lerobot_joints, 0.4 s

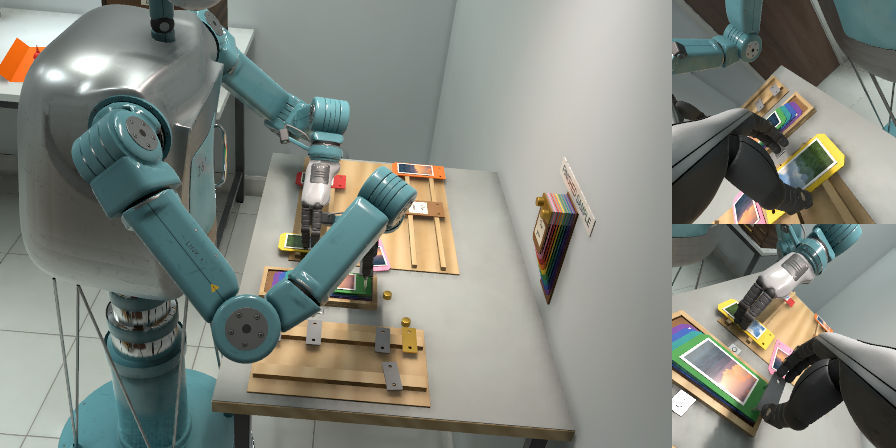R joints 51 29 -34 108 76 -93 -34, 448 -106 79, 1 -1 -100, 2 100 -1, 42, tips 15 18 124, 21 74 125, 4 76 125. L joints 46 26 -51 126 63 -84 -14, 340 17 42, 0 0 -100, -1 100 0, 65, tips 15 -7 125, 21 -87 126, 4 -87 126. Torso joints 271. Base. Camera 390 -1080 808, 0 83 -56, 100 5 7
{"right_j1.pos": 51.3, "right_j2.pos": 29.0, "right_j3.pos": -34.4, "right_j4.pos": 108.1, "right_j5.pos": 76.1, "right_j6.pos": -93.0, "right_j7.pos": -34.3, "right_grip.pos": 43, "right_thumb_x.pos": 15.3, "right_thumb_y.pos": 18.5, "right_thumb_z.pos": 124.0, "right_index_x.pos": 21.3, "right_index_y.pos": 73.6, "right_index_z.pos": 124.7, "right_middle_x.pos": 4.4, "right_middle_y.pos": 76.4, "right_middle_z.pos": 125.2, "left_j1.pos": 46.1, "left_j2.pos": 26.3, "left_j3.pos": -51.3, "left_j4.pos": 126.0, "left_j5.pos": 63.2, "left_j6.pos": -84.2, "left_j7.pos": -14.3, "left_grip.pos": 68, "left_thumb_x.pos": 15.0, "left_thumb_y.pos": -6.6, "left_thumb_z.pos": 124.5, "left_index_x.pos": 20.9, "left_index_y.pos": -86.6, "left_index_z.pos": 125.6, "left_middle_x.pos": 4.1, "left_middle_y.pos": -86.6, "left_middle_z.pos": 125.6, "t1.pos": 270.6, "forward.pos": 0.0, "left.pos": 0.0, "turn_left.pos": 0.0}

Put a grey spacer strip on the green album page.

{"right_j1.pos": 50.2, "right_j2.pos": 28.8, "right_j3.pos": -34.5, "right_j4.pos": 108.1, "right_j5.pos": 75.4, "right_j6.pos": -91.6, "right_j7.pos": -35.1, "right_grip.pos": 28, "right_thumb_x.pos": 15.5, "right_thumb_y.pos": 23.6, "right_thumb_z.pos": 123.3, "right_index_x.pos": 21.2, "right_index_y.pos": 70.6, "right_index_z.pos": 124.2, "right_middle_x.pos": 4.4, "right_middle_y.pos": 74.1, "right_middle_z.pos": 124.8, "left_j1.pos": 46.1, "left_j2.pos": 26.4, "left_j3.pos": -51.3, "left_j4.pos": 126.0, "left_j5.pos": 63.2, "left_j6.pos": -84.1, "left_j7.pos": -14.3, "left_grip.pos": 67, "left_thumb_x.pos": 15.1, "left_thumb_y.pos": -6.6, "left_thumb_z.pos": 124.5, "left_index_x.pos": 20.8, "left_index_y.pos": -85.9, "left_index_z.pos": 125.6, "left_middle_x.pos": 4.2, "left_middle_y.pos": -86.8, "left_middle_z.pos": 125.6, "t1.pos": 270.6, "forward.pos": 0.0, "left.pos": 0.0, "turn_left.pos": 0.0}
